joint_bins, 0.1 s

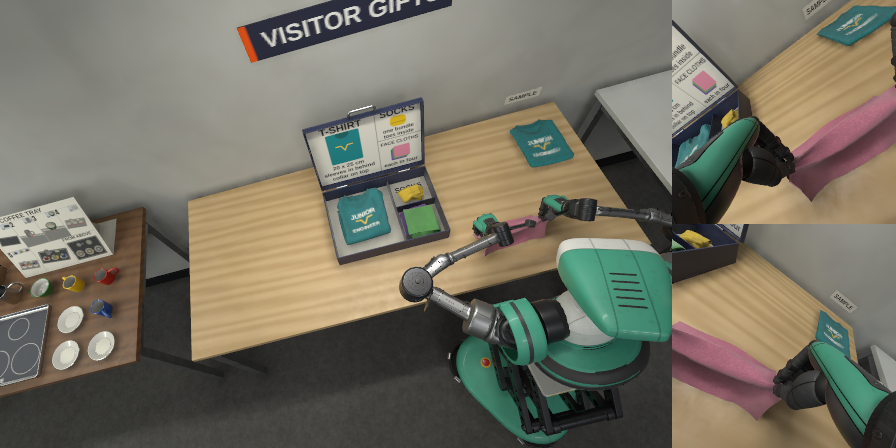R joints 80 55 -62 134 55 -91 72, 459 -116 905, -4 8 -100, 100 0 -4, 0, tips 17 38 125, 22 51 126, 3 48 125, -12 47 122, -28 49 110. L joints 117 54 -98 134 64 -77 86, 453 94 907, -4 -9 -100, -100 0 4, 0, tips 16 -36 125, 21 -49 125, 3 -49 125, -13 -46 121, -28 -49 109. Torso joints 167. Base. Camera -97 583 2270, 48 4 -87, -21 -96 -16

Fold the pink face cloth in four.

131 126 131 125 135 123 127 0 128 128 128 128 128 128 128 128 128 128 128 128 128 128 128 130 127 131 125 137 126 124 0 128 128 128 128 128 128 128 128 128 128 128 128 128 128 128 128 128 128 128
